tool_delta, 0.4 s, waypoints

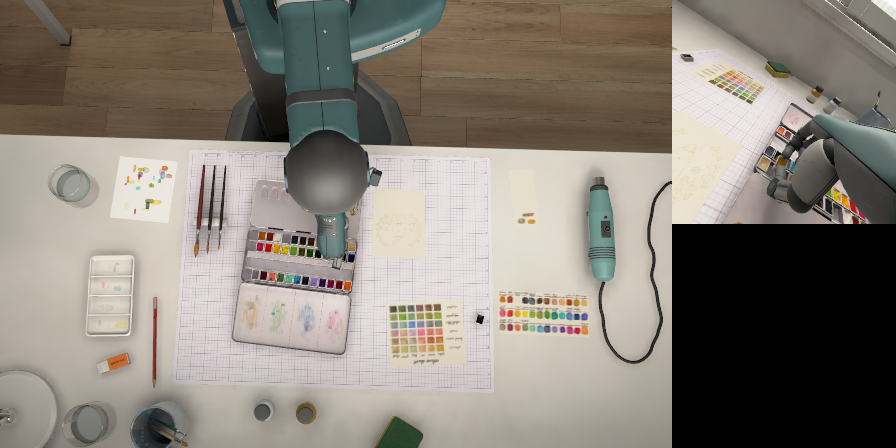R 16 1242 193, 18 98 -3, -15 0 -99, 6, tips 18 31 107, 18 60 109, 6 44 65. Camera 2021, 0 98 19, 100 0 0

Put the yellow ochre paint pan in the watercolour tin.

R499499507500500500494t500501498i501495498m500500500
